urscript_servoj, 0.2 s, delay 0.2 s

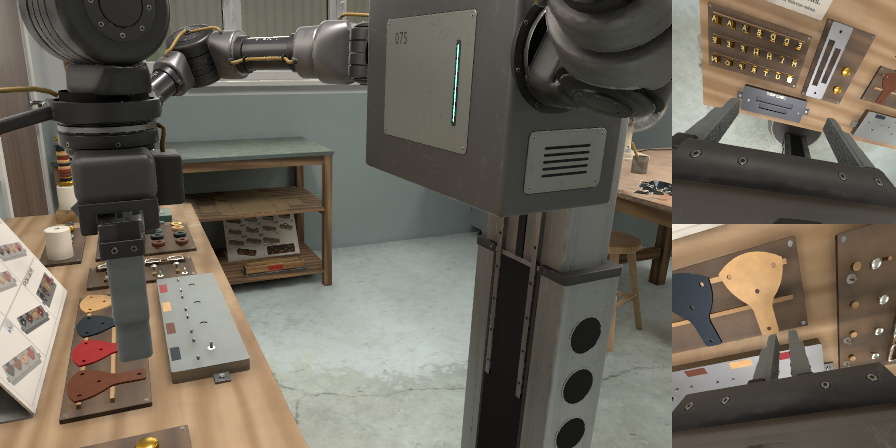R joints 92 47 -120 94 -61 0 -42, 509 -396 53, 0 0 -100, -4 -100 0, 14. L joints 117 31 -115 101 -75 20 158, 535 249 272, 0 0 -100, 0 -100 0, 110. Torso joints 730. Base. Camera 539 655 450, -38 -88 -29, -92 39 1
servoj([1.6077, 0.8255, -2.1028, 1.6327, -1.0670, -0.0031, -0.7322]) # right
rq_move(223) # right
servoj([2.0348, 0.5339, -2.0051, 1.7606, -1.3128, 0.3546, 2.7571]) # left
rq_move(0) # left
set_torso([0.730])
set_base([0.000, 0.000, 0.0000])

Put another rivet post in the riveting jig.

servoj([1.5898, 0.8461, -2.1704, 1.3246, -1.0022, 0.1443, -1.0127]) # right
servoj([2.0294, 0.5357, -2.0068, 1.7615, -1.3088, 0.3486, 2.7567]) # left
set_torso([0.734])
set_base([0.000, 0.000, -0.0002])
